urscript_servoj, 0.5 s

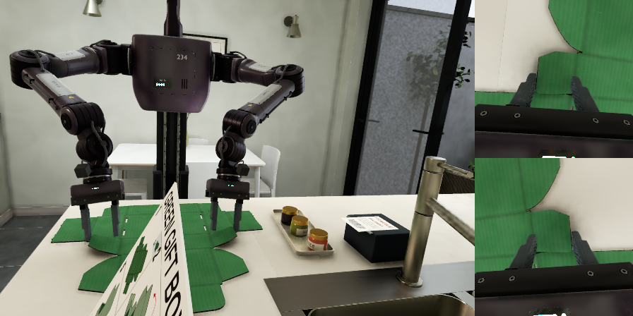R joints 76 37 -102 82 -46 -17 130, 600 -153 32, 37 13 -92, 3 -99 -13, 52. L joints 83 35 -112 87 -45 -19 145, 581 146 32, 38 -9 -92, 10 -99 13, 52. Torso joints 886. Base. Camera 1302 9 388, -95 21 -22, 20 98 7
servoj([1.3324, 0.6405, -1.7824, 1.4247, -0.8114, -0.2950, 2.2610]) # right
rq_move(135) # right
servoj([1.4406, 0.6114, -1.9554, 1.5174, -0.7791, -0.3302, 2.5349]) # left
rq_move(135) # left
set_torso([0.886])
set_base([0.000, 0.000, 0.0000])

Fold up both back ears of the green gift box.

servoj([1.3529, 0.6697, -1.7220, 1.4707, -0.8002, -0.1605, 2.3039]) # right
rq_move(187) # right
servoj([1.4477, 0.6578, -1.8719, 1.5654, -0.7445, -0.2219, 2.5436]) # left
rq_move(186) # left
set_base([0.000, 0.000, -0.0001])
